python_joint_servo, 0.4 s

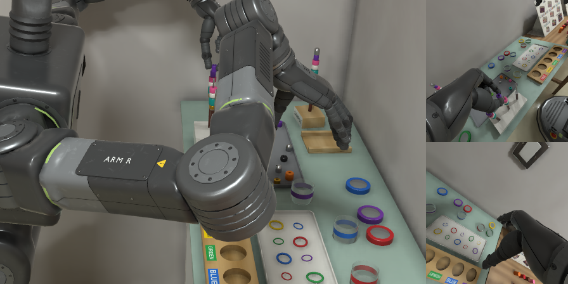R joints 111 35 -72 114 -106 101 -106, 471 -98 1055, 0 0 -100, 100 0 0, 96, tips 15 -12 123, 21 106 124, 4 106 125, -13 107 122, -28 104 102. L joints 106 97 -82 114 119 -70 -1, 369 358 984, -16 -34 -93, -91 42 0, 2, tips 15 -34 125, 16 -57 126, 6 -43 71, -10 -41 63, -22 -40 57. Torso joints 204. Base. Camera 235 -1071 1584, 8 87 -48, 100 -7 4
right.servo_j([1.940, 0.614, -1.260, 1.989, -1.850, 1.762, -1.845])
right.gripper.move(0.096)
right.move_thumb(0.015, -0.012, 0.123)
right.move_index(0.021, 0.106, 0.124)
right.move_middle(0.004, 0.106, 0.125)
right.move_ring(-0.013, 0.107, 0.122)
right.move_little(-0.028, 0.104, 0.102)
left.servo_j([1.851, 1.693, -1.429, 1.994, 2.080, -1.220, -0.012])
left.gripper.move(0.002)
left.move_thumb(0.015, -0.034, 0.125)
left.move_index(0.016, -0.057, 0.126)
left.move_middle(0.006, -0.043, 0.071)
left.move_ring(-0.010, -0.041, 0.063)
left.move_little(-0.022, -0.040, 0.057)
torso.move(0.204)
base.move(0.000, 0.000, 0.000)

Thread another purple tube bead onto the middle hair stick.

left.servo_j([1.825, 1.699, -1.449, 2.032, 2.061, -1.166, -0.003])
left.gripper.move(0.000)
left.move_thumb(0.015, -0.037, 0.124)
left.move_index(0.016, -0.054, 0.125)
left.move_little(-0.021, -0.040, 0.057)
